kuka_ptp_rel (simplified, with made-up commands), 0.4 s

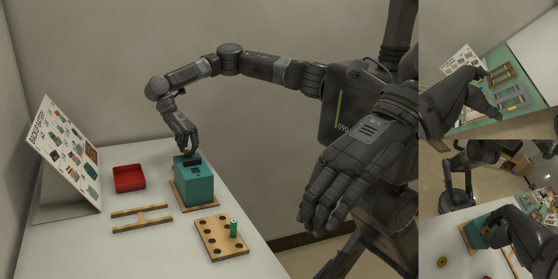R joints 103 65 -114 80 133 -89 -109, 399 -375 126, 1 0 -100, -48 88 0, 16, tips 14 32 124, 24 63 126, 7 63 125, -10 43 56, -22 41 51. L joints 89 62 -50 118 77 -102 48, 419 282 339, 0 0 -100, -100 0 0, 96, tips 15 12 123, 21 -106 124, 4 -106 125, -13 -107 122, -28 -104 102. Torso joints 353. Base. Camera 751 561 627, -38 -82 -42, -91 42 0

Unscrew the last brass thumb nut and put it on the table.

R: PTP_REL {A1 -0.14, A2 -5.33, A3 -0.48, A4 -2.73, A5 -3.56, A6 -8.58, A7 -14.92}
R: GRIP(1.5)
R: SET_thumb({thumb_x 1.1, thumb_y 0.7, thumb_z -0.6})
R: SET_index({index_x 0.5, index_y 0.9, index_z -0.7})
L: PTP_REL {A1 0.11, A2 -0.03, A3 0.05, A4 -0.03, A5 0.07, A6 -0.11, A7 0.00}
